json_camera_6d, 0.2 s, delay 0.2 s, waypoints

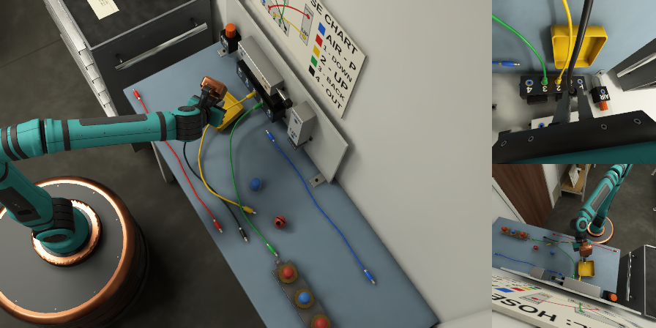R -87 -191 1653, 34 -36 87, -88 -44 16, 13. Camera 1600, 2 -39 -92
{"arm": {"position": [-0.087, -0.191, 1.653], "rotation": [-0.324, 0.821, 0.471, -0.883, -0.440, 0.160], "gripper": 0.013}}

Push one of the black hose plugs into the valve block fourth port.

{"arm": {"position": [-0.009, -0.137, 1.695], "rotation": [-0.517, 0.673, 0.528, -0.637, -0.715, 0.288], "gripper": 0.000}}
